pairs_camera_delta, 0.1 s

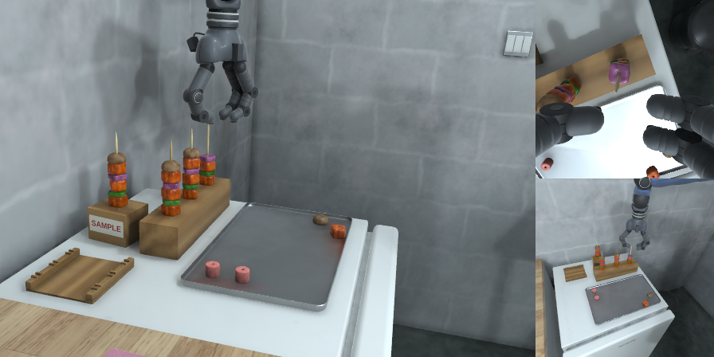R -96 -114 1053, -6 95 31, 65 -20 74, 34, tips 0 -29 158, 15 27 160, -15 27 160. Base. Camera 419, 6 -95 -31

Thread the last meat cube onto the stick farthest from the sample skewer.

position x=+40 y=+20 z=-10 rotation rx=+0.3 ry=-4.9 rz=-2.2 grip=+1 thumb thumb_x=+0 thumb_y=+0 thumb_z=+0 index index_x=+0 index_y=+1 index_z=+0 middle middle_x=+0 middle_y=+0 middle_z=+0 | base forward=+0 left=+0 turn_left=+0.0
